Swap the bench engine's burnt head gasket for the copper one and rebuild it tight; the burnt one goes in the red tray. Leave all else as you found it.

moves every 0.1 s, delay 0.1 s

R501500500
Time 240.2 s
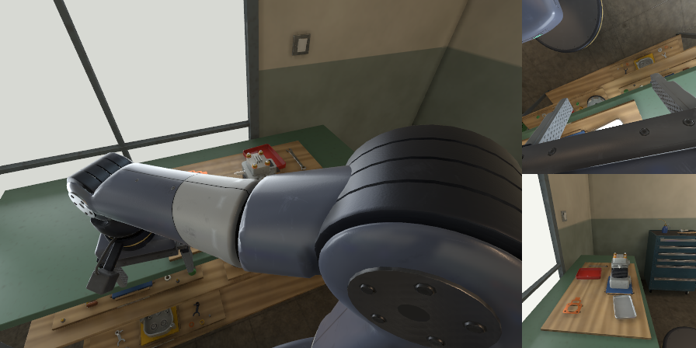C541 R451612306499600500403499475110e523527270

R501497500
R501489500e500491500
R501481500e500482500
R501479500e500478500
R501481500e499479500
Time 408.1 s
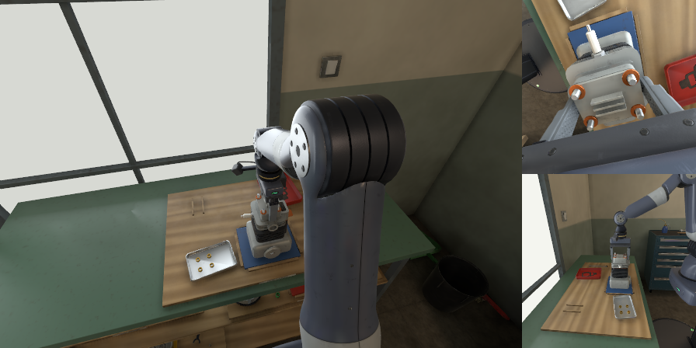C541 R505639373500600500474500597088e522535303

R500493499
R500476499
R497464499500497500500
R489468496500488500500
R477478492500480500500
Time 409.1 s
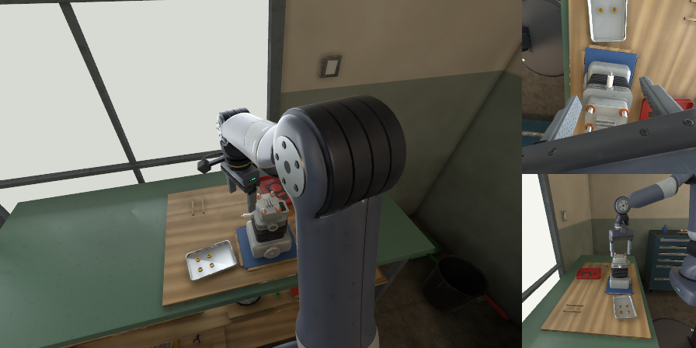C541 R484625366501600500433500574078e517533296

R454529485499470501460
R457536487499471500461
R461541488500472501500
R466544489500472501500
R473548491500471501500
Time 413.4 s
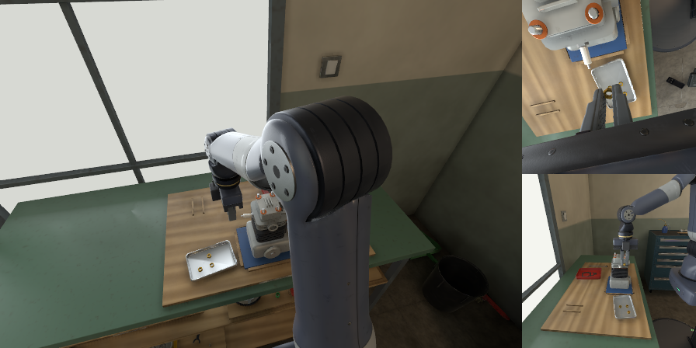C541 R485629361499600500547500412012e518532293

R549489508500460499500
R538499506500469499500
R523503503500479500500
R511503502500489500500
hold
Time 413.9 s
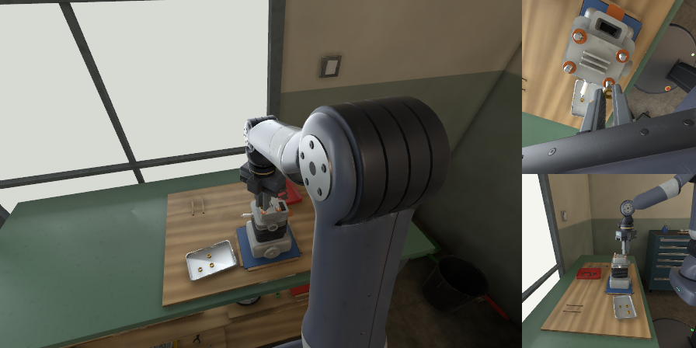C541 R502628364500600500584500446012e523531292

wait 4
R500500500
hold
hold
hold
R501501500
R501502500
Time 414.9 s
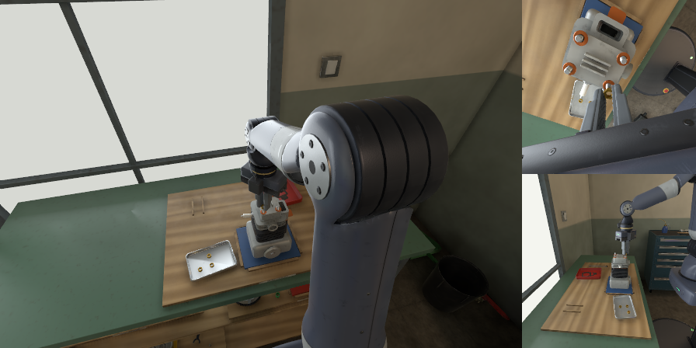C541 R502628364500600500584500446012e523531292

R501504500
R501505500
R501505499
R500505499
R500504500
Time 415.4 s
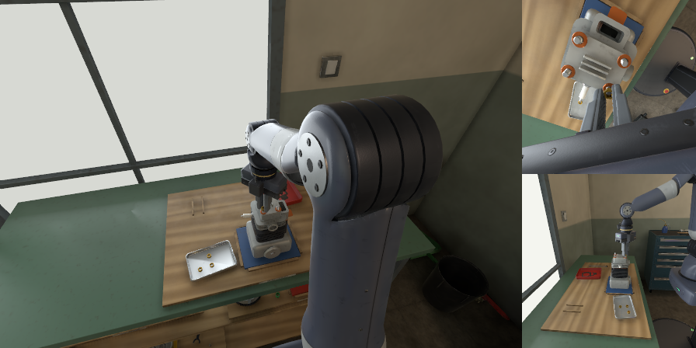C541 R502630364500600500584500446012e523531293

hold
hold
R501500499500524500500
R501500499501549500500
R501500499500557499500
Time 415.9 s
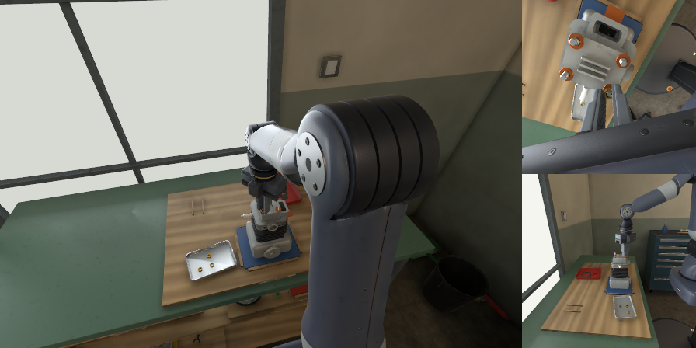C541 R502631364500600500575500434012e523532293

R501500499500559499500
R501500499500558500500
R501500499500559500500
R501500499500560499500
R501500499500558499500
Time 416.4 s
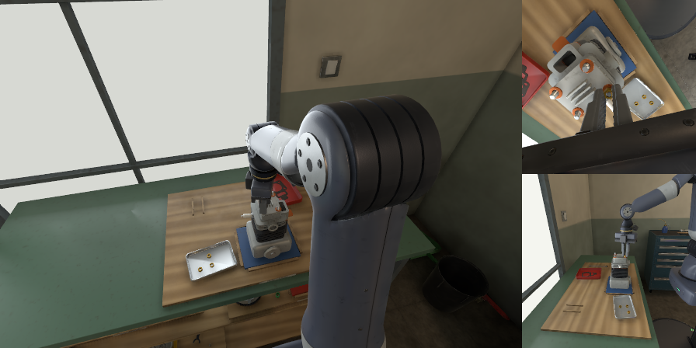C541 R502631364500600500475500403012e523532293

R501500499500558499500
R500500499500558500500
R500500499500558500500
R500500499500559499500
R500500499500559499500
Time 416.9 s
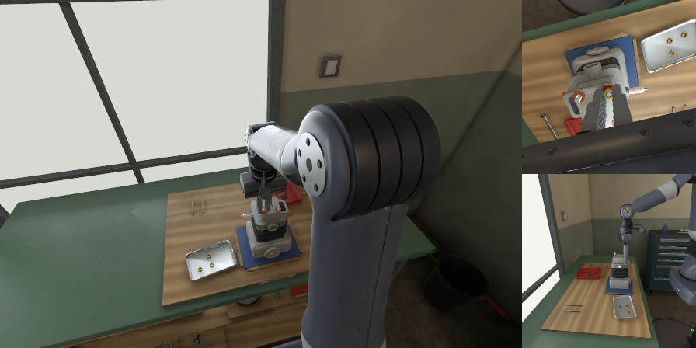C541 R502631364500600500402500479012e523532293

R500500499500558500500
R500500499500558500500
R500500499500555499500
R500499499500542499500
R500499499500523500510
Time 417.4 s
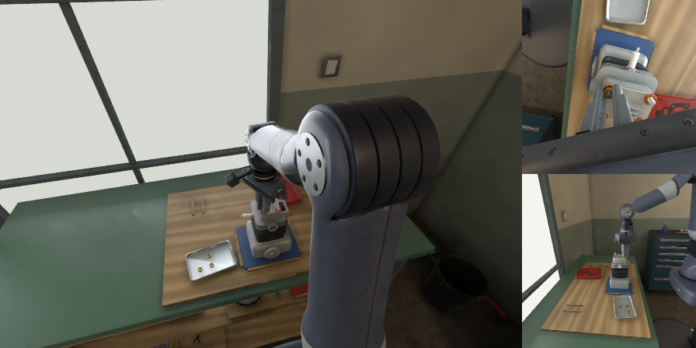C541 R501631364500600500437500577012e523532293

R501499499500488500506
R501499500500457500500
R501497500500443501500
R501495500500441501500
R501493500500441500500
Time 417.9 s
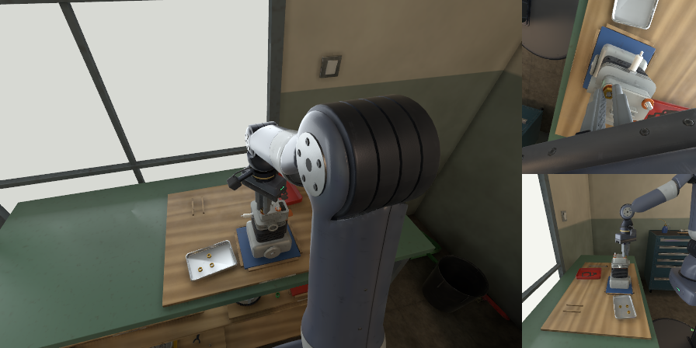C541 R502631364500600500414500552012e523532293

R500494499500441500500
R500496499500440501500
R501498499499440500500
R501500500499442500500
R500500500500441500500
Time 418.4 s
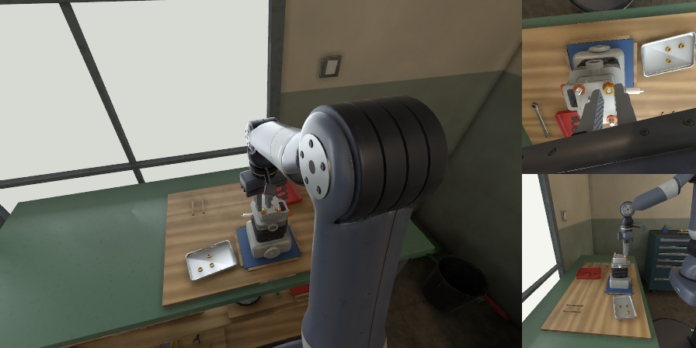C541 R502629364500600500416500446018e523531292

R501500499500442501500
R501500499500440501500
R501501500500442500500
R501502500500441500500
R500504499500440500500
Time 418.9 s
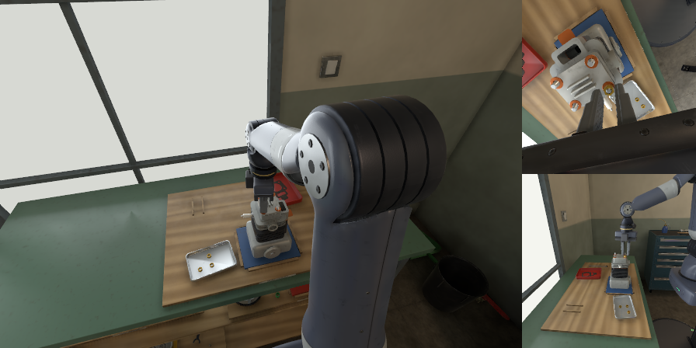C541 R502629364500600500512500401018e523531292

R501505499500441501500
R501504500500441501500
R501502500500443500500
R500500499500458500500
R500499499500479500482
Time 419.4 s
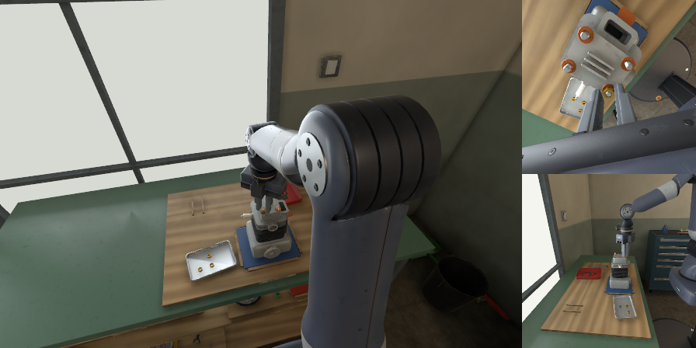C541 R502631364500600500595500468018e523532293

R501499500500513500500
R501500500500543500500
R501500500500557500500
R501500500500559499500
R501500500500559499500
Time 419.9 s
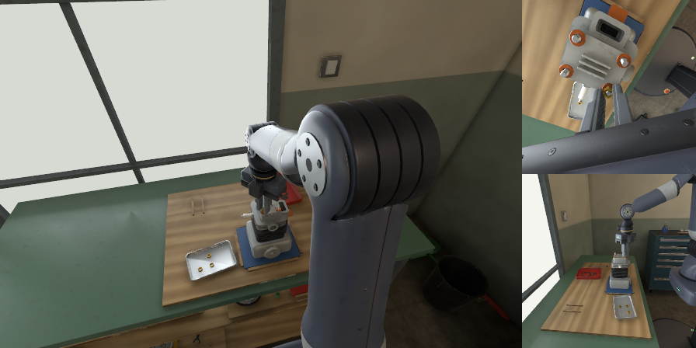C541 R502631364500600500570500428014e523532293

R501500500501558499500
R501500500501559499500
R501500500500558500500
R501500499500559500500
R502500499500559500500
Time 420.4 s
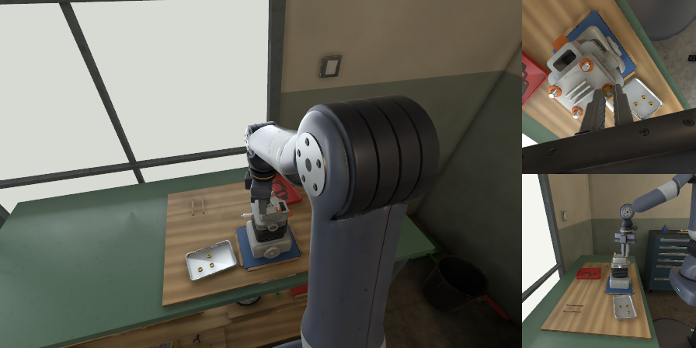C541 R501631364500600500477500403014e523532293

R502500499500560499500
R501500499500559499500
R501500499500559500500
R500500500500559500500
R501500500500560500500
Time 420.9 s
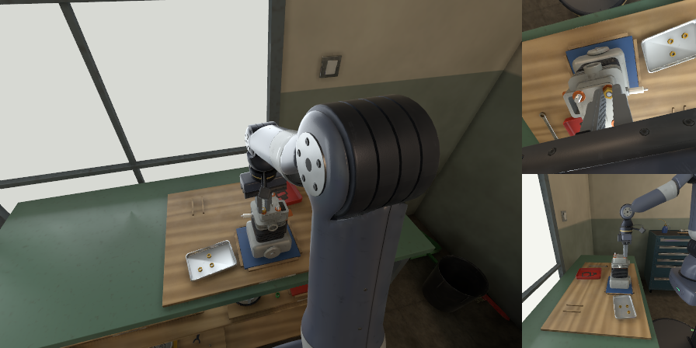C541 R502631364500600500401500489012e523532294

R501500500501560499500
R501500500501560499500
R501500500500557500500
R501500499500542500500
R501500499500526499500
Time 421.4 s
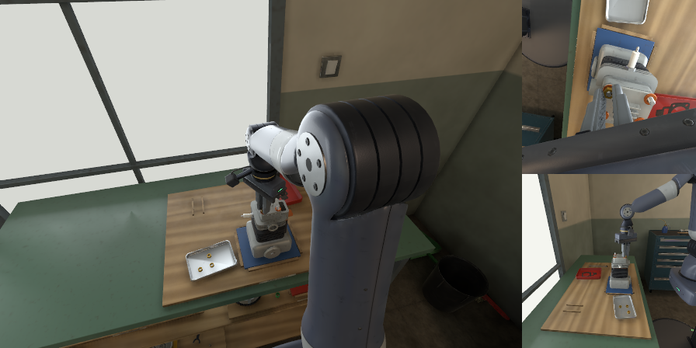C541 R502631364500600500437500578012e523532294

R501500499500512500500
hold
hold
R501500499500475500510
R501499499500450500506
